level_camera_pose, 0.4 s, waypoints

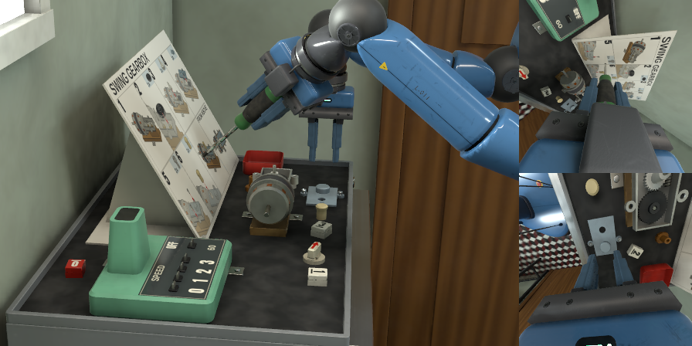R 126 515 1481, 0 100 0, -100 0 10, 31. L 0 358 1219, -58 67 46, -53 -74 41, 30. Base. Camera 596, 1 35 94, 100 -2 0
R531629620500600500400500510031 L500589555442567546447426541030 B500500500

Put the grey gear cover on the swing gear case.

R532644620500600500401500512031 L500589555442567546447426541000
